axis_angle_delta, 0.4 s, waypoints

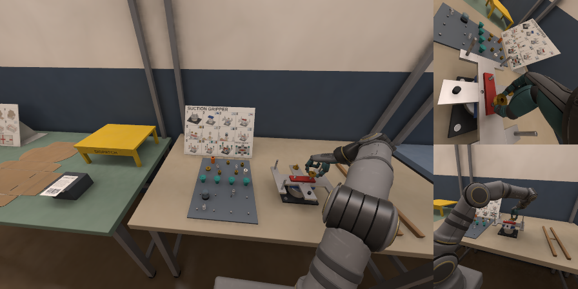R 495 -185 124, 0 1 -100, 66 75 1, 13, tips 12 22 104, 13 56 105, 5 38 53. Base. Camera 28 167 563, 82 9 -57, 11 -99 0

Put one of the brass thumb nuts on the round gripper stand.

position: 0.0 0.0 -0.4; rotation: -0.78 -0.47 0.41 0.1; gripper: 0.0; thumb: 0.1 1.4 -0.4; index: 0.2 -1.4 -0.4; middle: 0.0 0.0 0.0
